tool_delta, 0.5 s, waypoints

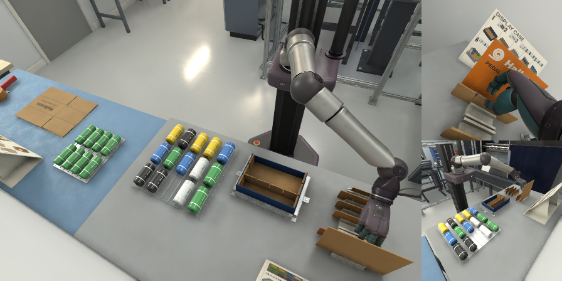R 402 870 251, -15 95 -27, -45 -30 -84, 16, tips 15 31 124, 24 62 125, 7 63 125, -10 40 66, -21 39 60. Base. Camera 955, -8 78 62, 99 11 0

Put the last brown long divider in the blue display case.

R501493527499500500501t500500500i500500500r500500500l500500499 B500500500
